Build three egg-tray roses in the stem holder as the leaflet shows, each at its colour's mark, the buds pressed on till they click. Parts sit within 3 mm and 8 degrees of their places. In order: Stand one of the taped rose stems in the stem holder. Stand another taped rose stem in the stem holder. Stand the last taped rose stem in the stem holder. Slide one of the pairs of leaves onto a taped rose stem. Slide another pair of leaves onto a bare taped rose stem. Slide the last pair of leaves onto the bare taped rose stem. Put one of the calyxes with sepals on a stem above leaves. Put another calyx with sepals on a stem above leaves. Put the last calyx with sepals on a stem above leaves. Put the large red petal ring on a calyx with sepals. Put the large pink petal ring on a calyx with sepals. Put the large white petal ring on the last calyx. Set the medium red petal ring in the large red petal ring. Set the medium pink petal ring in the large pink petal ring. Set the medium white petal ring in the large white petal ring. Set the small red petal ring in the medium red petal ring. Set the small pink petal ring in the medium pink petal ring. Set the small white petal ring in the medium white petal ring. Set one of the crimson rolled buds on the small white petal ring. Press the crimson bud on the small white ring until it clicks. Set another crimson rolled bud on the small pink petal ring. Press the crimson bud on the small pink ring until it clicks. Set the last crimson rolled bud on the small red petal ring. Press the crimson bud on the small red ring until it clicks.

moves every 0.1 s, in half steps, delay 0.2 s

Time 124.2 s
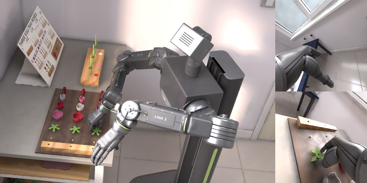C540 R481845575500600500417500444009t513524604i513555605m506537562r492534555l482533550e516801663 L496763470500600500580500560081t513510603i518411604m503410605r489410602l476412586e585710456

R500474502r500500498l500500498
R500456506m500500497r500500498
R499444513498500500500t500506499r500500498l501501498
R492436535
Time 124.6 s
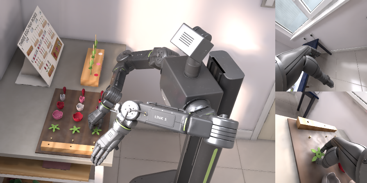C540 R481844575500600500417500444005t513527603i514552604m506537558r492534552l482533547e515801663 L496763470500600500580500560081t513510603i518411604m503410605r489410602l476412586e585710456

R483434570498500499500t500503500i500497500m500500498r500500498l500500498
R474432600t500502500i500498500m500501498r499501499l499501499
R468434617497500497500t500503499i500496499m500501499
R465434622t500505499i500495499r500501499
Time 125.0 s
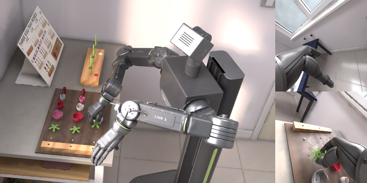C540 R480835580500600499417499444005t513527604i513553605m506537556r492534550l483534545e515794668 L496763470500600500580500560081t513510603i518411604m503410605r489410602l476412586e585710456

R465436624498502499500t500506498i500494498r500501499
R465436624498502499500t500507498i501493498m500500499l501500499
R469436623t500507498i501492498r500501499
R470434625498500499500i501494498m500500498l500500499
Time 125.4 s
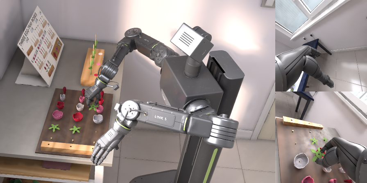C540 R474824600501600498417500444005t513527604i513552605m506537555r492535549l482535544e524774683 L496763470500600500580500560081t513510603i518411604m503410605r489410602l476412586e585710456

R474434624498500499500t501507498i501493498
R476434626496500499500e573404512
R480434625t501508498i501492498r500500499
R484434626496500499500
